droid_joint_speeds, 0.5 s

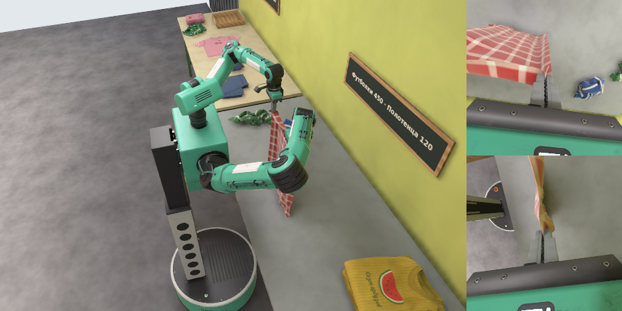R joints 142 44 -122 120 132 -67 -29, 450 -144 1297, -1 26 -97, 100 -1 -1, 2. L joints 121 43 -94 118 117 -94 -105, 452 156 1303, 1 0 -100, 0 100 0, 2. Torso joints 759. Base. Camera -23 -1190 2297, 13 73 -68, 97 -23 -6

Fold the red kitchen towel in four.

[-0.29, -0.07, -0.04, -0.17, -0.19, 0.12, -0.10, 1.00, -0.19, -0.06, -0.13, -0.16, -0.25, 0.12, -0.14, 0.99, 0.002, 0.000, 0.000, 0.000]
